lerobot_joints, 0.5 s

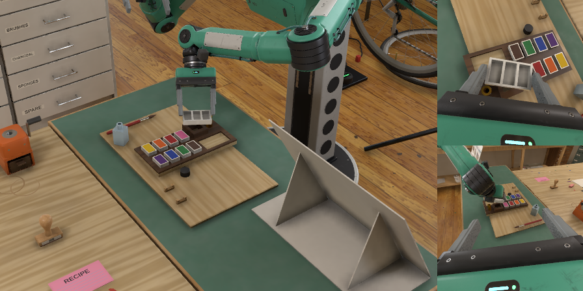R joints 28 28 -7 129 -103 75 -26, 528 -126 1075, 42 86 -31, 91 -37 19, 110. L joints 90 30 -104 108 -126 105 134, 604 193 903, 40 53 -75, 82 -57 4, 79. Torso joints 589. Camera 1593 1439 1975, -52 -61 -60, -76 65 0
{"right_j1.pos": 28.3, "right_j2.pos": 28.3, "right_j3.pos": -7.0, "right_j4.pos": 128.6, "right_j5.pos": -103.0, "right_j6.pos": 74.9, "right_j7.pos": -25.9, "right_grip.pos": 100, "left_j1.pos": 89.9, "left_j2.pos": 30.0, "left_j3.pos": -103.6, "left_j4.pos": 108.3, "left_j5.pos": -125.8, "left_j6.pos": 105.4, "left_j7.pos": 134.2, "left_grip.pos": 72, "t1.pos": 589.5}

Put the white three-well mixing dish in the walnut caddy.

{"right_j1.pos": 28.8, "right_j2.pos": 28.4, "right_j3.pos": -7.0, "right_j4.pos": 128.7, "right_j5.pos": -102.8, "right_j6.pos": 75.1, "right_j7.pos": -25.5, "right_grip.pos": 100, "left_j1.pos": 95.0, "left_j2.pos": 29.2, "left_j3.pos": -113.3, "left_j4.pos": 99.7, "left_j5.pos": -108.1, "left_j6.pos": 104.2, "left_j7.pos": 155.5, "left_grip.pos": 64, "t1.pos": 586.4}
